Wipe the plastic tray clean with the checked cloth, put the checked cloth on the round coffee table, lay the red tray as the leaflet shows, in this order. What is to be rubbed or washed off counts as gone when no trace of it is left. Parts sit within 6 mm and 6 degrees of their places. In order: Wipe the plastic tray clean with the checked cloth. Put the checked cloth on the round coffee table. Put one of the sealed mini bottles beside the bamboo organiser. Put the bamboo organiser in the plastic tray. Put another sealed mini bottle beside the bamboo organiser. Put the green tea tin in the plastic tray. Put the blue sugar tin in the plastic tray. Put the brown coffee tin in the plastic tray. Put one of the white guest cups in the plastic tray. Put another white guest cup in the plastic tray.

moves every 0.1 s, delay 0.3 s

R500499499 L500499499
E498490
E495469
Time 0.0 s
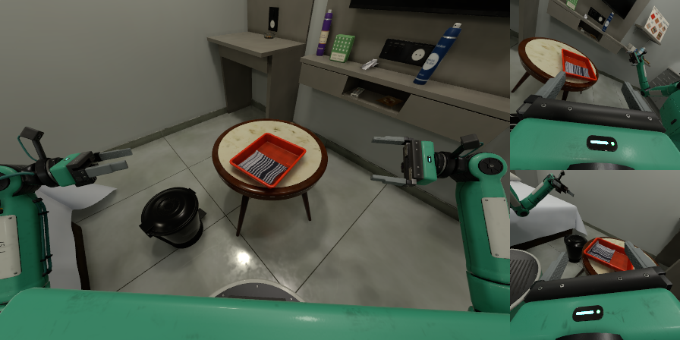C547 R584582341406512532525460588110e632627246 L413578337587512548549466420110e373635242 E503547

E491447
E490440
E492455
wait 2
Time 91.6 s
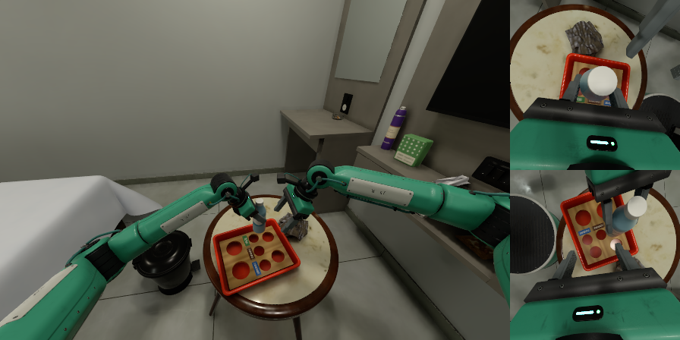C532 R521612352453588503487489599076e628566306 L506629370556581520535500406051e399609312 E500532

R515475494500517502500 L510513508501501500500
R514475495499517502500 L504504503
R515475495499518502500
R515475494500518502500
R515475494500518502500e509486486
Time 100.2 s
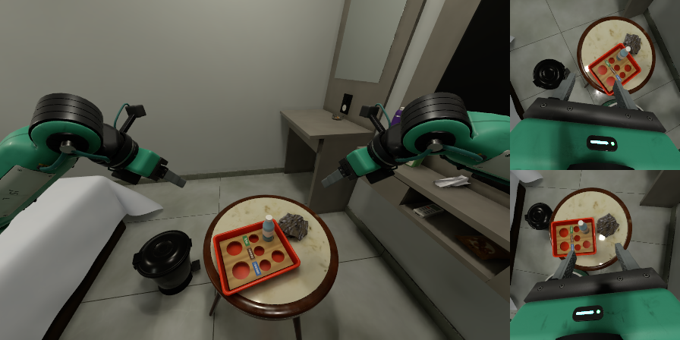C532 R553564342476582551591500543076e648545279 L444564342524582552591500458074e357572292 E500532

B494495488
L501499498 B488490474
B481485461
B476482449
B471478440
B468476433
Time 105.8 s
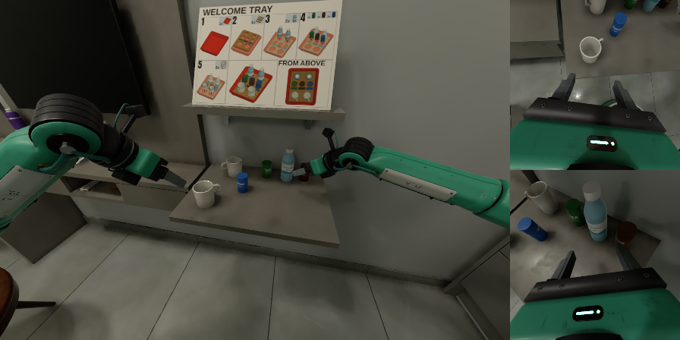C532 R544586392458563565584500554079e638561296 L444565341524582552591500458074e357572292 E500532

hold
hold
hold
hold
hold
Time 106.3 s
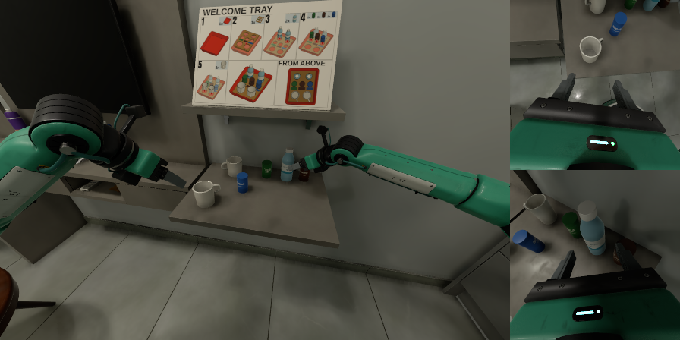C532 R542585400456560567584500555079e634561301 L444565341524582552591500458074e357572292 E500532

R501500499
R502500499
R502499499
hold
hold
R496500504 L506501501
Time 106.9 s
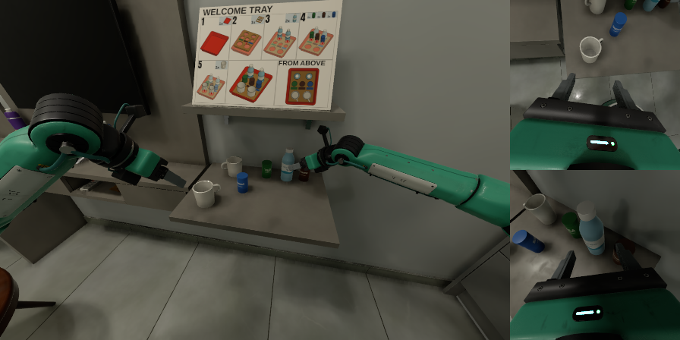C532 R543585400456560567584500555079e635561300 L444564341524582552591500458074e357572292 E500532

R492502510 L514503504
R487506518 L525506510500499500500
R483508522 L536508514
R484509521500500499500 L544511516501499500500
R488508516 L547512516501499499500
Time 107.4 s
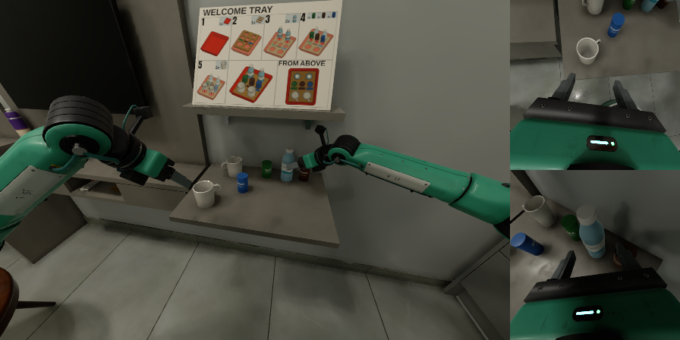C532 R540586404456560567584500555079e633561302 L448566343524582552591500458074e360572295 E500532

R492507511 L548511517501499499500
R494506507501500500460 L548511517501499499497
R496503503501500500460 L549512517501499499500
R499500501500500500460 L549512518501499500500
R501499499500500500490 L548511518501498500500
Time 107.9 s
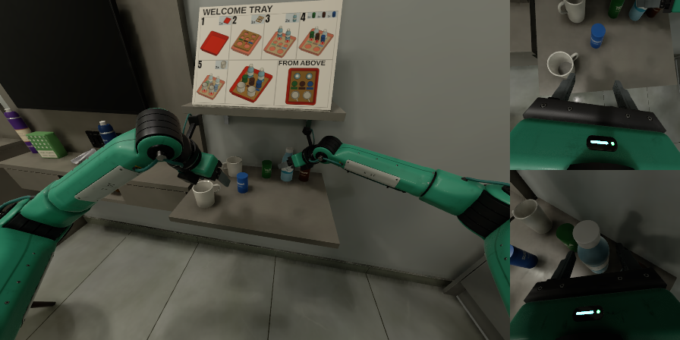C532 R533591413456561567584500555076e624563310 L472572353523582553592500460073e379574312 E500532

R501499499500500500490 L547512518
R500499499500500500490 L545513522502499499500
R499498499 L539513529502498499500
R500494498 L526514538501498499500
R500489493 L513515545502497499500
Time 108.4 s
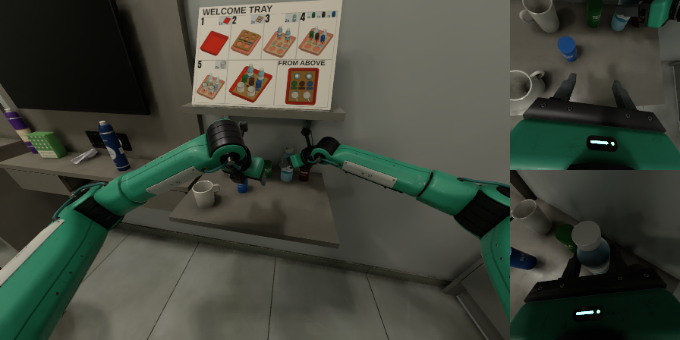C532 R533592414456560567583500555051e622564311 L499580363522581554593501462071e402575324 E500532

R501485479500497500500 L503515550502497498500
R502485463500495500500e519494484 L499514550502497498500
R504487453500494500500e526495477 L499513548502497499500
R505488448500493500500e527497474 L499512543502498499500
R505488446500493500500e525496473 L498508532502498499500
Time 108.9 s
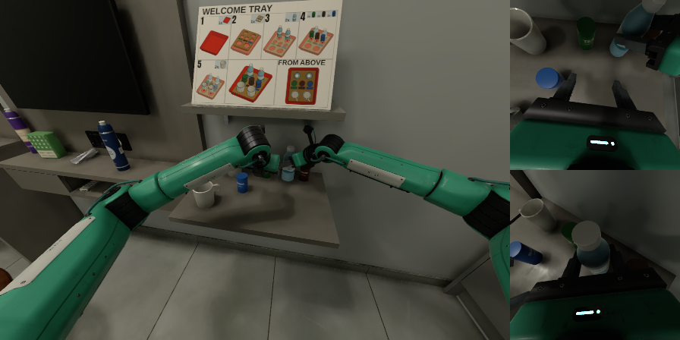C532 R534588407455561565582500557051e625563309 L508588387520580557594500467071e415577328 E500532

R504489446500493500500e523497473 L498506519
R503484447500493501500e521496473 L497501509
R503477448500493501500
R503474451499493500500
R503470454499493500500
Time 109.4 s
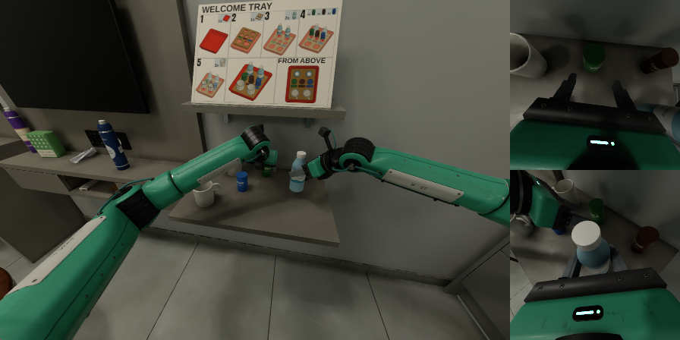C532 R536582380447560560575499567051e639560294 L508593404518578560596500470071e421578329 E500532

R502467455500494500500
R501466456500494500500 L499499499
R501466456500494500500
R502467456500494500500e509489479
R502468458500494500500
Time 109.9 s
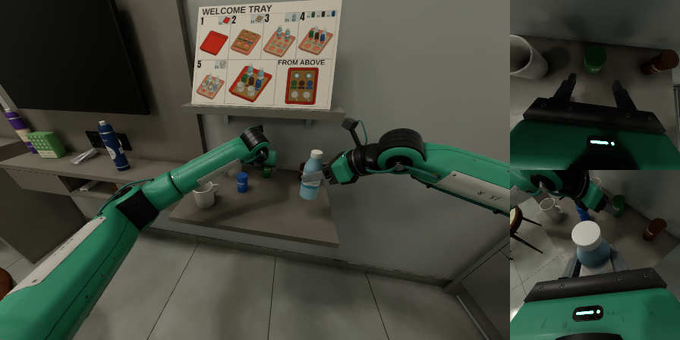C532 R539567355440560553567500575051e648556280 L508593405519578560595500470071e420578329 E500532

R501471463500495500500
R501479473499496500500
R500487483
R499493492
R499497497
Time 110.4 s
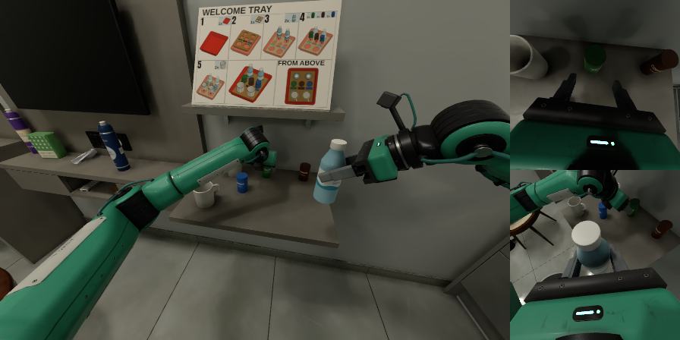C532 R540552333436560547559499581051e653551270 L508594405519578560595500470071e420579329 E500532

hold
R499498499
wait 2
R498498499
hold
R498498498
hold
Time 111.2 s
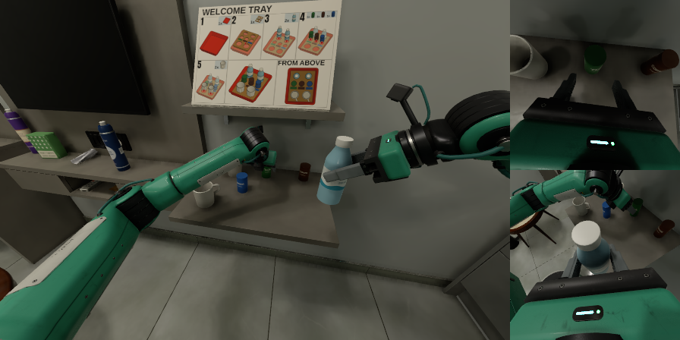C532 R540550330435561546558500582051e654551268 L508594405519578560595500470071e420578329 E500532

hold
R499499499
L500500502
L501502508
L502505517
L504508525
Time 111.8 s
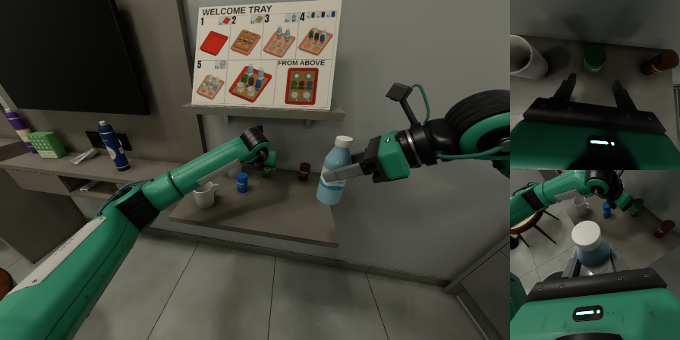C532 R540549330435561546558500582051e653550269 L508594405519578560595500470071e420578329 E500532

L505511526
L504511521
L503510515
L502509510
L501507506
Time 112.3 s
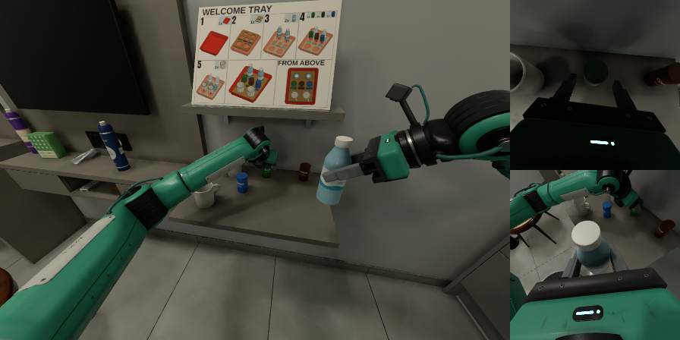C532 R540550330435561546558500582051e653550269 L510598415518578560595500470071e427578330 E500532

L500503502
hold
hold
L499499499500500500460
L499499499500500500460
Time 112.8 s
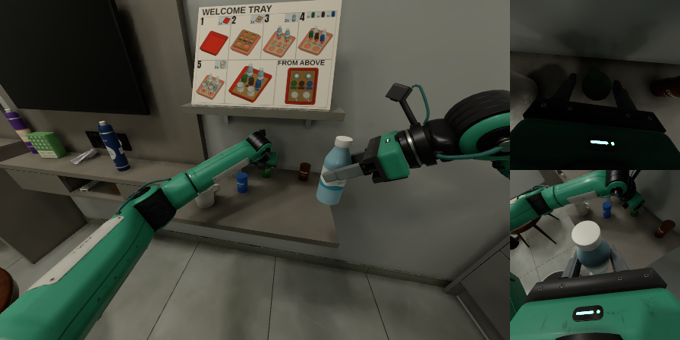C532 R540550330435561546558500582051e653550269 L511602420518578560596500470071e431579330 E500532

L499498499500500500460
L499498499500500500460
L500498499500500500490
L500499499501500500490
L499496498501500500490
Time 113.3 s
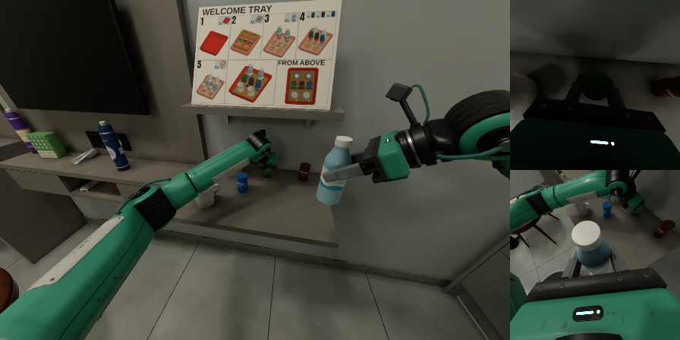C532 R540550330435561546558500582051e653550269 L511602420518578560596500470043e431579330 E500532

L498491497
L496486488
L491484474
L487482462
L486482455
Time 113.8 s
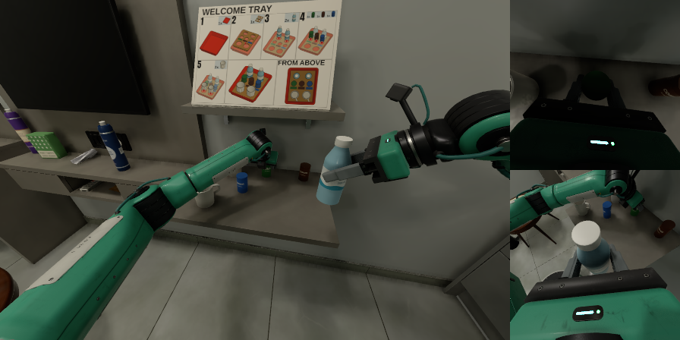C532 R540550330435561546558500582051e653550269 L511600419518578560595501470043e430579330 E500532

L485482452
L484482451
L482482452499502500500
L478482454499505500500
L473481458500509500500
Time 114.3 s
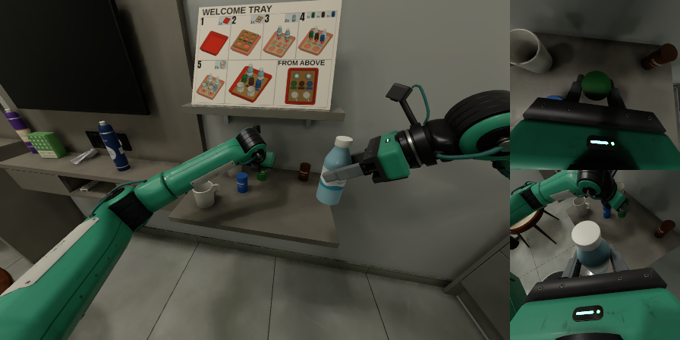C532 R540549330435561546558500582051e654551269 L505591398519577561595500470043e416578328 E500532

L470480460500511500500
L469480461499512500500
L468480461499513501500
L468480461499514501500
L468480461500513500500
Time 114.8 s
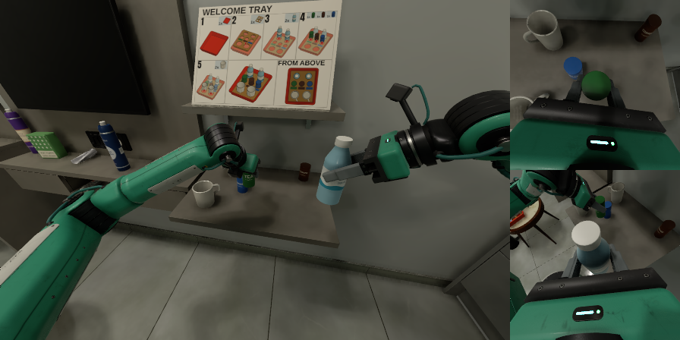C532 R540549330435561546558500582051e654551269 L492581374527577558590500457043e398577323 E500532

L468480461500513500500
L468480460499513501500
L468480460499513501500
L468480461500514500500
L469481462500513500500
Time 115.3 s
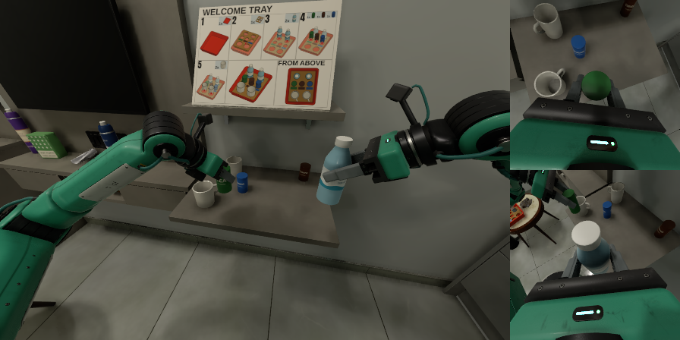C532 R540549330435561546558500582051e654551269 L476570353540577549577500437043e378575311 E500532

L471482464499512500500
L477485471499510500500
L485490481499507500500
L492495490
L497497495500501500500
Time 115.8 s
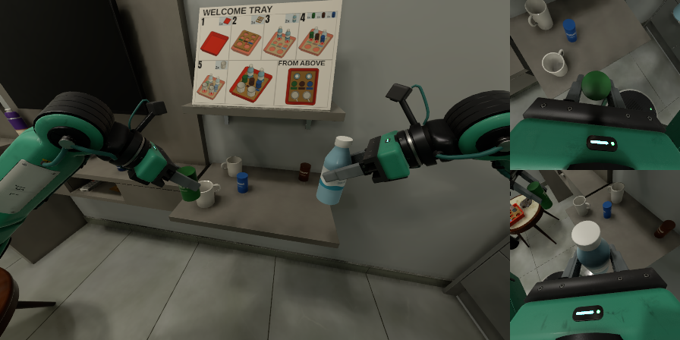C532 R540549330435561546558500582051e654551269 L460560334550577539561500421043e361572296 E500532

L499499498
hold
hold
B500501501
B501506505
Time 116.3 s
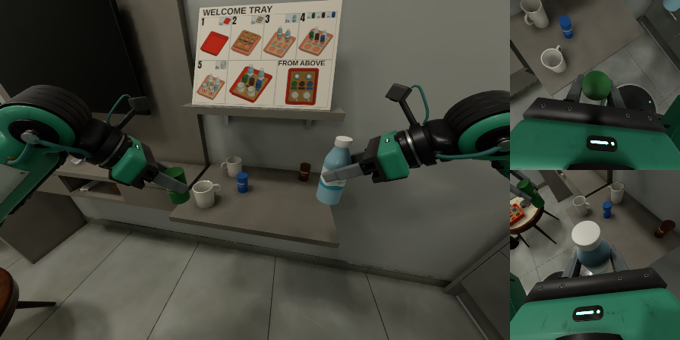C532 R540550331435561546558500582051e654551269 L457559330552578536558500418043e357572292 E500532

B501513510
B501520516
B502527522
B503533528
B503539533
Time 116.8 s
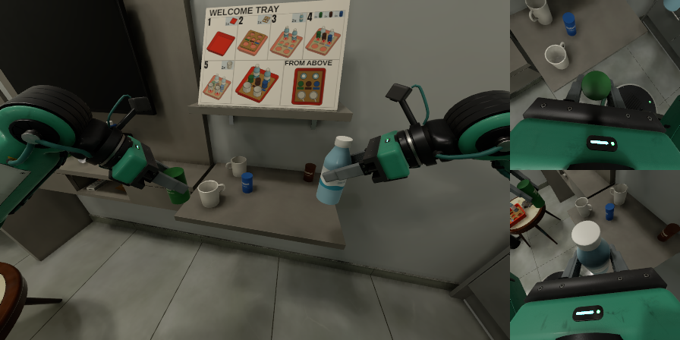C532 R540550330435560546558500582051e655551268 L457559330551578536558500418043e358572292 E500532

L499499499 B503545538
B503550542
B503555546
B503559550
B503563553
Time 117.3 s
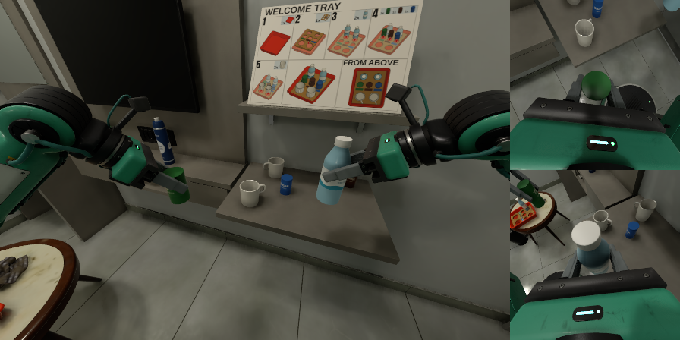C532 R540550330435561546558500582051e657551266 L457558330552578536558500418043e361572293 E500532

B503566556
R499498499501500500500 B503569558
B503571560
B503572561
B503572561
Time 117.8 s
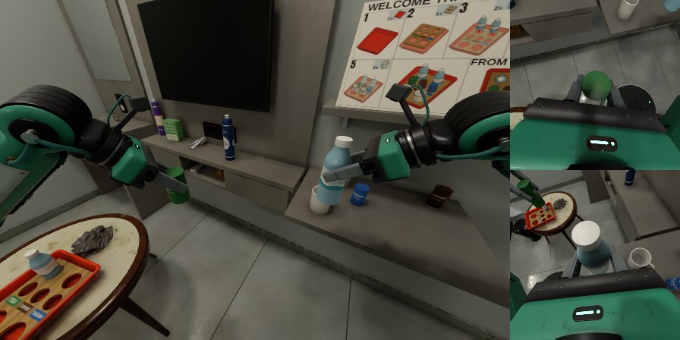C532 R540550330435561546558500582051e659551265 L457558330552578536558500418043e362572294 E500532

B503572560
B503571560
B503570559
B503568557
B503565554
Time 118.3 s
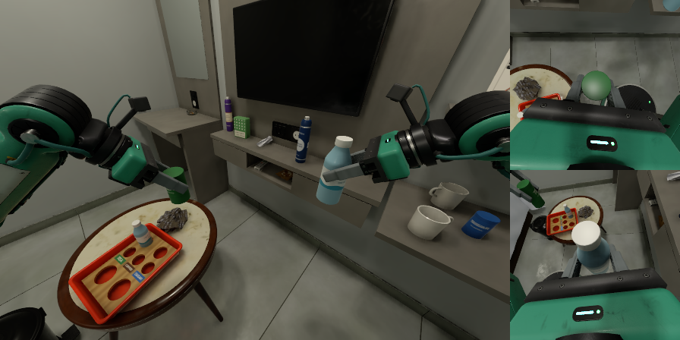C532 R540549330435560546558500582051e659551265 L457558330552578536558500418043e363572294 E500532

B503561552
B503557548
B503552544
B503547540
B503542536
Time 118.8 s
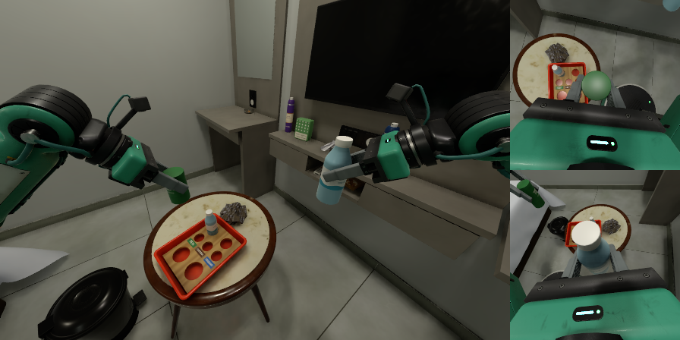C532 R540549330435560546558500582051e658551265 L457558330552577536557500418043e362572294 E500532

B502537531
B502530525
B502523520
L502499499500500501500 B502516514
B501510508
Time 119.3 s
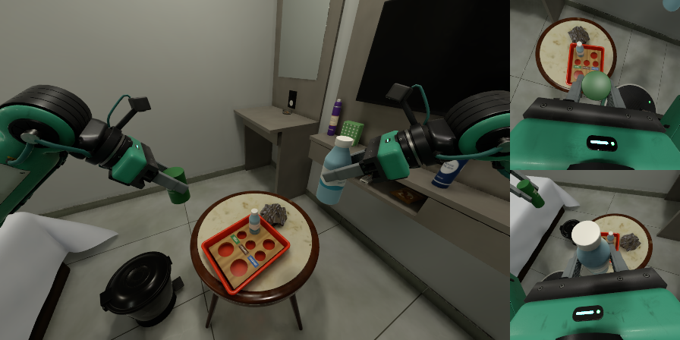C532 R540549331435560546558500582051e657551267 L457559330552577536557500418043e360572293 E500532

hold
hold
hold
hold
hold
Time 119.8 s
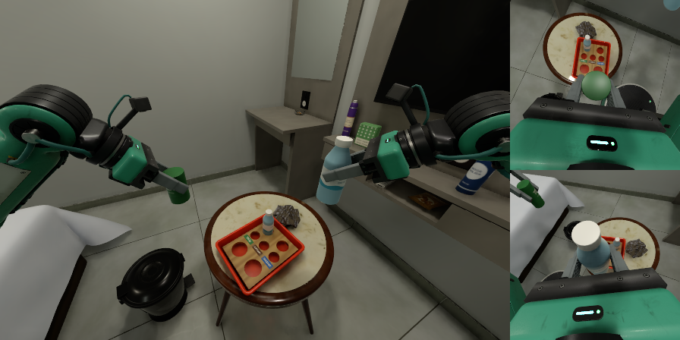C532 R540549331435560546558500582051e654551269 L457559330551578536557500418043e358572292 E500532

hold
hold
R499504501
R498512504
R496523508
R495533512500499500500
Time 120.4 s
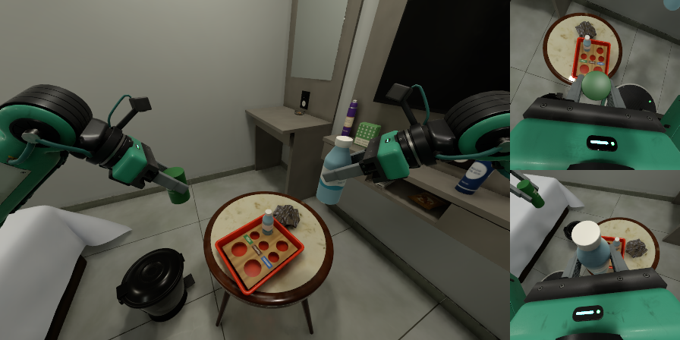C532 R540550331435560546558500582051e654551269 L457558330551578536557500418043e357572292 E500532

R494541515
R494545516500499500500
R493546517e496513510
R493546517500499500500e496514511
R493546517e495516513
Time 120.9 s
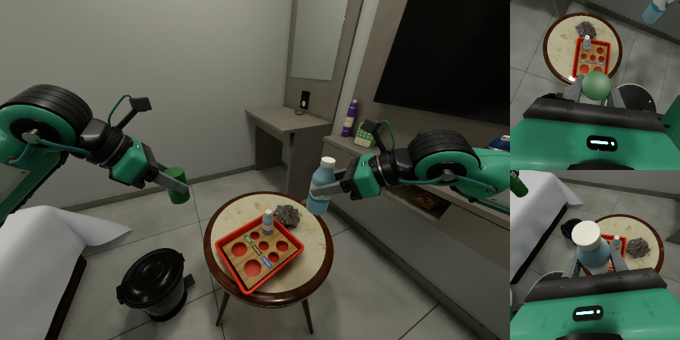C532 R537567338435560545557500582051e654556271 L457558330551578536558500418043e357572292 E500532

R494547517500499500500e493517513
R494547517e492516514
R493546517501499500500e491517515
R493546517e491517515
R493546517500499500500
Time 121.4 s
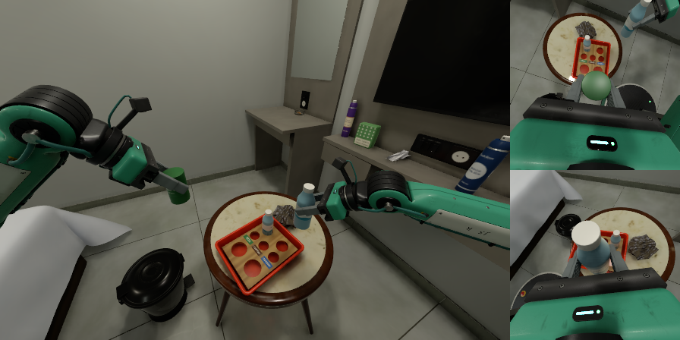C532 R534593348434561544555500583051e651564277 L457559330551578536558500418043e357572292 E500532

R493546518
R494546518500499500500
R494546518e486519516
R494546517e485518516
R494542516501499500500
